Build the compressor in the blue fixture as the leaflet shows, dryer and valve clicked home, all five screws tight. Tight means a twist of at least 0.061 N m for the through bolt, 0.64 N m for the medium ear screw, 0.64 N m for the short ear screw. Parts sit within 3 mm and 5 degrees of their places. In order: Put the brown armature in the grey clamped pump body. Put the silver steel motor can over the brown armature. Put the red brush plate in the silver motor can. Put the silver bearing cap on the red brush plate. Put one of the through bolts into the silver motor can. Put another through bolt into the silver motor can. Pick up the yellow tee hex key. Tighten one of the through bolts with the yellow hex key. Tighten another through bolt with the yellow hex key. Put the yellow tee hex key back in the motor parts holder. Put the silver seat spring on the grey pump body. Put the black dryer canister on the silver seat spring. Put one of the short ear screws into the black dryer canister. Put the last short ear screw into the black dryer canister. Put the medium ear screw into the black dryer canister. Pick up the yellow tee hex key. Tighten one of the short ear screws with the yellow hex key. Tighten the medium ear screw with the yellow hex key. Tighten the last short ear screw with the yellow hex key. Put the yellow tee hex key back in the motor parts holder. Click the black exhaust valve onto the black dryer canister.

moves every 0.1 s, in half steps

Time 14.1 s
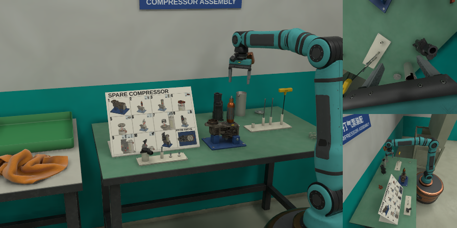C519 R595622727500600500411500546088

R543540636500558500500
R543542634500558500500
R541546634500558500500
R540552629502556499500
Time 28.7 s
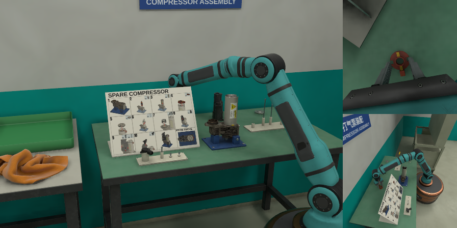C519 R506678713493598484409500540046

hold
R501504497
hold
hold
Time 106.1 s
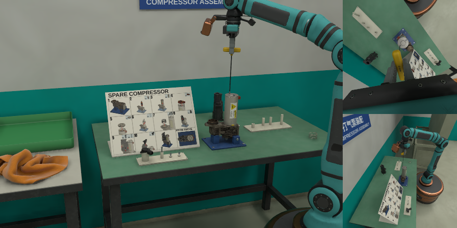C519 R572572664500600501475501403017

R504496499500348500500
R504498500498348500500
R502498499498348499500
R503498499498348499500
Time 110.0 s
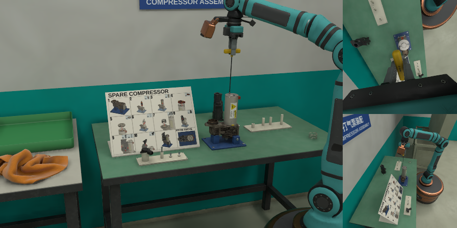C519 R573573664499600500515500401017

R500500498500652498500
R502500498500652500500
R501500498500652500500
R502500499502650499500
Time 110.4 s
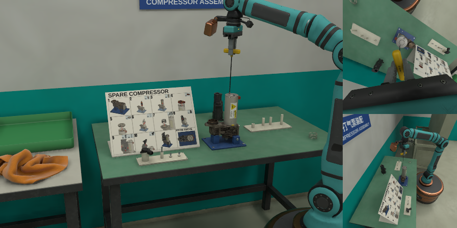C519 R573573664499600500447500415017

R502500499500650497500
R501500498500650497500
R503500499501652498500
R503500499501652498500
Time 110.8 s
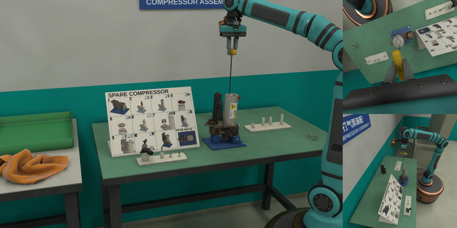C519 R572573664500600501401500490017

R502500500500652498500
R502500500500652498500
R502500499499652498500
R503500501499652498500
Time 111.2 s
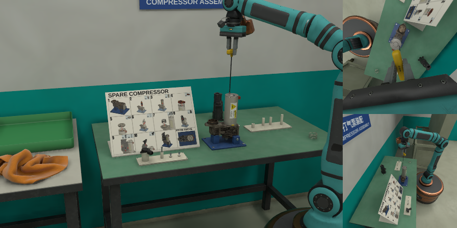C519 R572573664500600501424500565017

R503500500499652498500
R503500500498652499500
R503500499500650500500
R504498499500622500500
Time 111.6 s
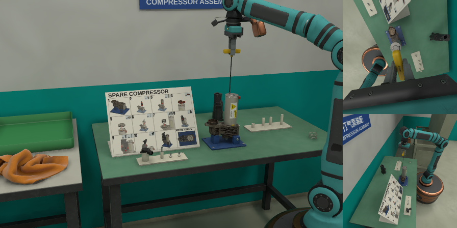C519 R573573665501600500495500600017

R504498498500580500500
R502494500
R502488500
R502486499500476500500
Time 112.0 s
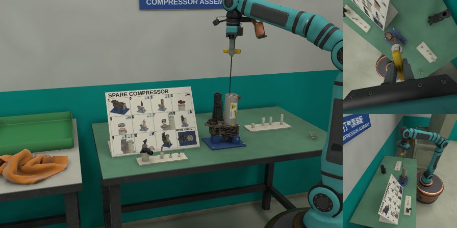C519 R573573665501600499529500596017

R501486498500428500500
R501488498500386500500
R500494498500362500500
R500498498502354500500
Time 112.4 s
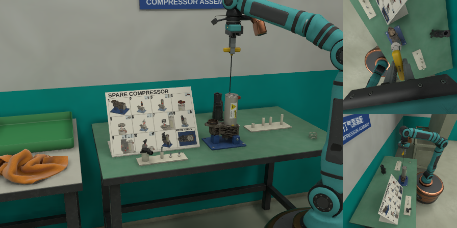C519 R572572665501600499483501599017

R500498498502352500500
R501498496502350501500
R502496497502348501500
R503498497500348500500
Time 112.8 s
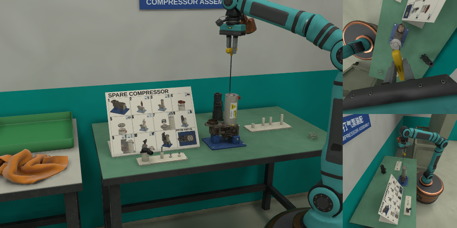C519 R572572665501600500418501557017

R503498498500348500500
R503498497500348500500
R502498498500348502500
R502496498500348502500
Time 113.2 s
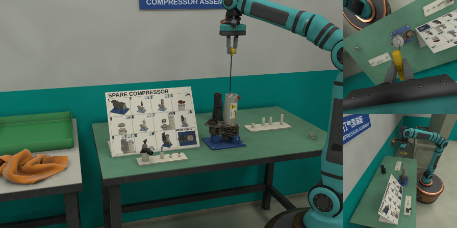C519 R572572664501600501402501479017

R502496498500350502500
R503496497500350500500
R504498498500348500500
R504498499500348500500
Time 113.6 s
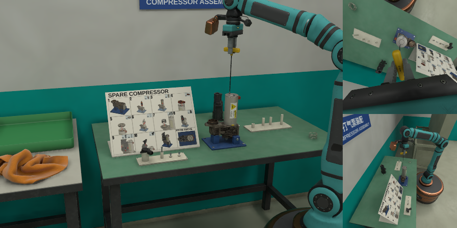C519 R572572664500600501447501415017

R503498498498348501500
R504498499498348501500
R504496499498348500500
R504496500500348500500
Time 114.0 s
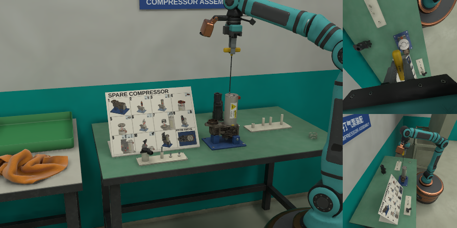C519 R573572664499600500525500403017

R504496501500350500500
R503498499500350500500
R503498500500350500500
R502498499500348500500
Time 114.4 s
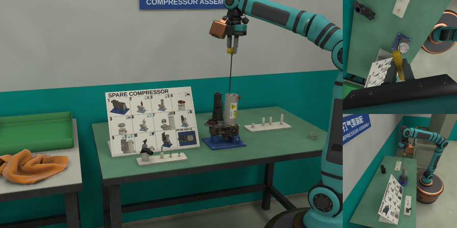C519 R573572664499600500587501451017

R502500499499348498500
R502500499499362498500
R502500500500402498500
hold
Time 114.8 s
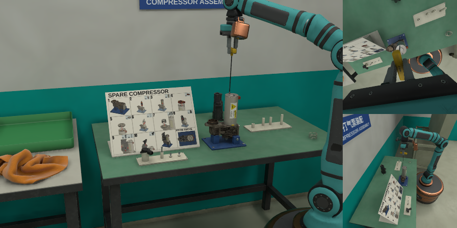C519 R573572665500600499597500523017

R502498499500478500500
hold
hold
hold
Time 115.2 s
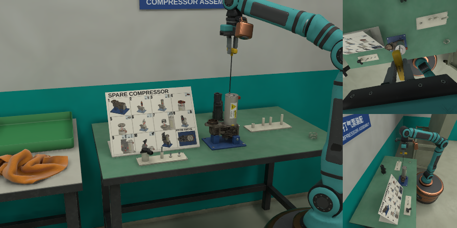C519 R573572665500600499595500533017

R503502499
R503508499
R503508499
hold
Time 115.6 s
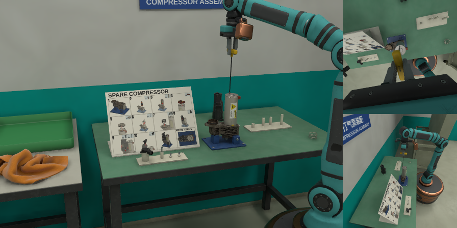C519 R573573665500600499595500532017

hold
hold
R503500499500544500500
R503500497500590500500
R505500497500628500500
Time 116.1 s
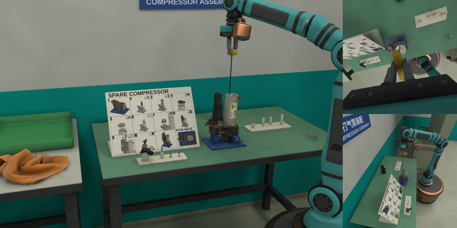C519 R573573665500600499599500517017

R505500497500644500500
R504500498500650500500
R502500498500652500500
R501500497500652500500
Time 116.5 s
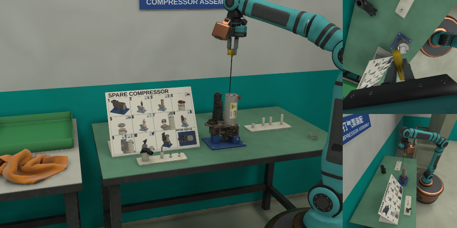C519 R573573664499600499588500452017

R502500499500652500500
R503500497500652500500
R501500498500654500500
R503500499500654500500
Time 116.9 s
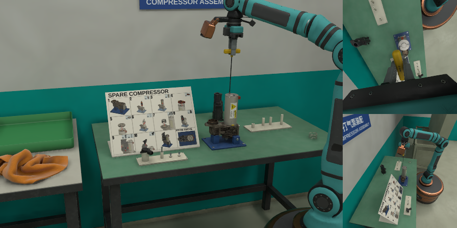C519 R573573664499600500516500401017

R502500498500652498500
R502500498500652498500
R501500498501652498500
R501500497501652497500
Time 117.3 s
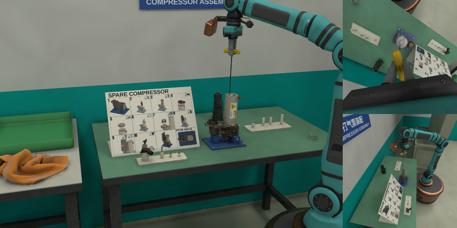C519 R573573664499600500439500421017

R502500499502652499500
R503500500500652500500
R503500499500652500500
R502500501501652498500
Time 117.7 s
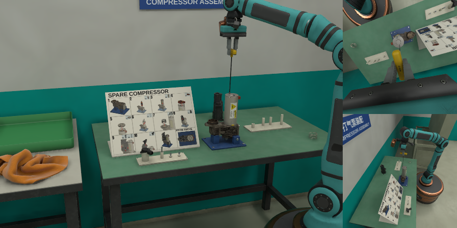C519 R573574664499600501401499490017

R502500500500652498500
R502500500500652498500
R502500499499652498500
R502500499499652498500
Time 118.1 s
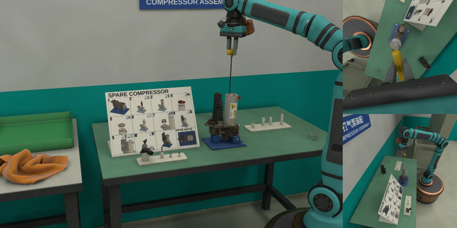C519 R573574665500600501424500565017

R503500500499650498500
R503500500498650499500
R503500499500650500500
R502498499500624500500
